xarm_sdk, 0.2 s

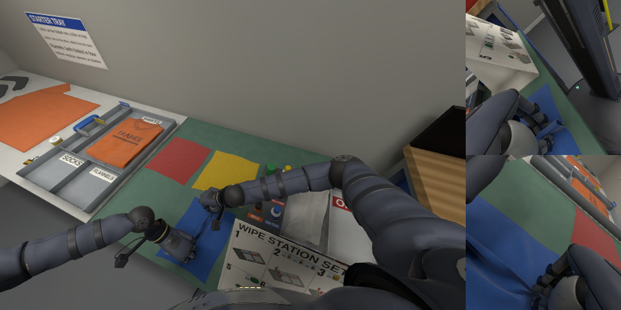R 405 44 15, 1 1 -100, 55 83 2, 4, tips 15 28 125, 21 45 124, 4 48 124, -13 47 122, -28 49 109. L 251 143 15, -2 -2 -100, 55 83 -3, 4, tips 15 -36 123, 21 -56 125, 4 -55 125, -12 -51 122, -28 -52 110. Base. Head -8 50. Camera 124 -12 688, 64 -9 -77, -14 -99 0
right.set_servo_cartesian([405.0, 44.0, 15.2, 179.1, -0.1, 146.6])
right.set_gripper_position(34)
right.move_thumb(14.5, 27.6, 124.6)
right.move_index(20.6, 44.9, 123.7)
right.move_middle(3.8, 48.1, 124.5)
right.move_ring(-12.5, 47.1, 122.1)
right.move_little(-27.8, 48.8, 109.1)
left.set_servo_cartesian([251.2, 142.7, 14.7, -178.4, -0.1, 146.4])
left.set_gripper_position(33)
left.move_thumb(15.5, -36.4, 122.7)
left.move_index(20.8, -55.6, 125.3)
left.move_middle(3.9, -54.7, 124.7)
left.move_ring(-12.2, -50.6, 121.8)
left.move_little(-27.9, -51.9, 109.6)
base.move(0.0, 0.0, 0.0)
head.move(-7.9, 50.0)

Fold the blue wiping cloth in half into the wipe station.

right.set_servo_cartesian([407.4, 45.1, 12.2, 178.8, -0.1, 146.6])
right.set_gripper_position(0)
right.move_thumb(16.5, 43.6, 120.7)
right.move_index(20.6, 40.8, 121.7)
right.move_middle(3.8, 46.1, 123.7)
right.move_ring(-12.5, 47.6, 122.1)
right.move_little(-27.7, 49.5, 109.1)
left.set_servo_cartesian([253.2, 146.3, 12.0, -178.7, -0.2, 146.4])
left.set_gripper_position(0)
left.move_thumb(16.5, -44.4, 120.5)
left.move_index(20.6, -47.4, 122.5)
left.move_middle(3.9, -51.7, 123.2)
left.move_ring(-12.1, -50.1, 121.7)
left.move_little(-27.7, -52.1, 109.6)
base.move(-0.1, 0.0, 0.0)
head.move(-7.7, 50.0)
